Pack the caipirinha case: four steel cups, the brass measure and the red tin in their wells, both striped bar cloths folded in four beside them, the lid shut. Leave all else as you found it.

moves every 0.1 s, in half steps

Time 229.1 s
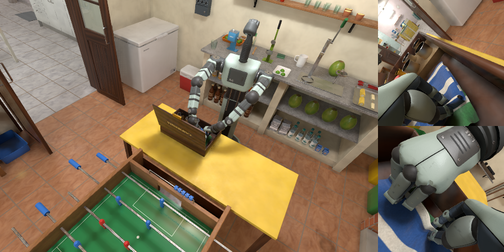C545 R550806517500600500583500444000t514530605i520542605m503543606r490538602e534717587 L563807535500600500582500443000t510470605i514458605m504457605r489461602e628710541

hold
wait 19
R506498501i496490496 L502498500t504481493
R508496500t500512496i497496499m500501499r499506501 L504496499t503489496i503504498m500499499r499494501e507506495
R511494498t499498499i498509501m500511500r499519502 L506496499t503503499i503491501m500489500r499486501
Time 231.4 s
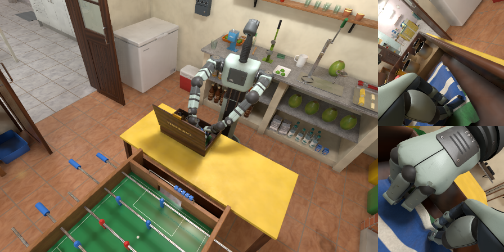C545 R551806517500600500583500444000t513530605i518542606m503543605r490539602e534717587 L563806535500600500582500443000t510470605i515458605m504457605r489460602e629710541

R511494496t499489499i500517500m500513500r499519501 L509494498t502511499i502482500m500483500r500480500
R513494495t499487499i500519500m501514499r500516499 L509494498t502512500i501480501m500484500r500486500
R515494495t500489500i500515499m500510500r501509498 L509496498i501484499r501492499
R515494495t500495500i500506499 L509494498t500504500i501493499r501495500
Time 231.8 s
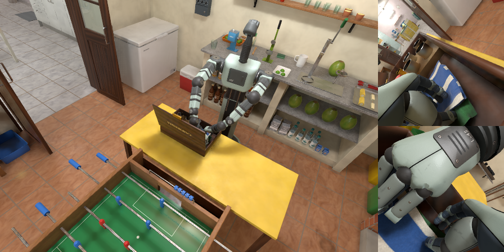C545 R553805515500600500583500444027t512519604i518560606m503559605r489559602e536717586 L564806534500600500582500443028t513481605i518440606m504440605r489443602e630709540

R513494495m500502500 L509490498i500499499m500499500
R506496499 L504470501
R499498506 L504450499500498500500
R490502510 L519442488500492500500
